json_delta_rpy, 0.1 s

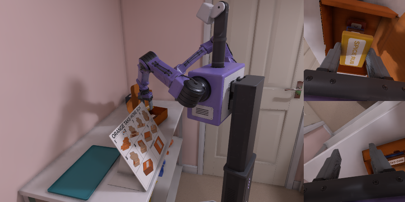R 413 -228 180, 0 0 -100, 0 100 0, 60. L 562 -31 139, 3 -20 -98, 99 15 0, 54. Base. Camera -318 972 671, 60 -72 -34, -78 -63 -4

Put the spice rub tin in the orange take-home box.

{"left": {"position": {"x": 0.4, "y": -10.1, "z": -19.0}, "grip": 0.47}}
